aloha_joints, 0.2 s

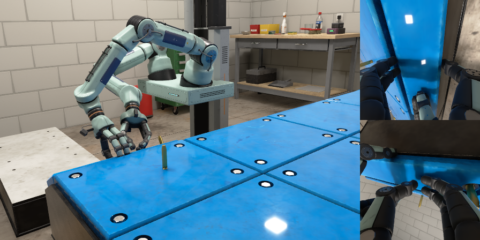R joints -3 104 60 82 46 -39 139, 573 416 37, 36 75 -56, -93 29 -22, 6, tips 0 -16 177, 15 11 175, -15 14 178. L joints 1 66 -11 75 -79 72 108, 665 431 13, -10 62 -78, -1 -78 -62, 102, tips 0 61 177, 15 -65 178, -15 -62 178. Torso joints 301. Camera 1140 1493 483, -56 -78 -28, -80 59 -3
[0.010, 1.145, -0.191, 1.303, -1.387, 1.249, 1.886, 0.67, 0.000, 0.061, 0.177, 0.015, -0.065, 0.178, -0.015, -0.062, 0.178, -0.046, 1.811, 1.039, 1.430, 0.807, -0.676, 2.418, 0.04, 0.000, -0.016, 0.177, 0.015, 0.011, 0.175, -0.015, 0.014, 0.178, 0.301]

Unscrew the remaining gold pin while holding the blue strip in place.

[0.016, 1.145, -0.188, 1.300, -1.383, 1.247, 1.879, 0.57, 0.000, 0.053, 0.177, 0.015, -0.059, 0.179, -0.015, -0.054, 0.179, -0.051, 1.836, 1.037, 1.407, 0.788, -0.656, 2.416, 0.22, 0.000, -0.020, 0.177, 0.015, 0.059, 0.183, -0.015, 0.019, 0.178, 0.300]
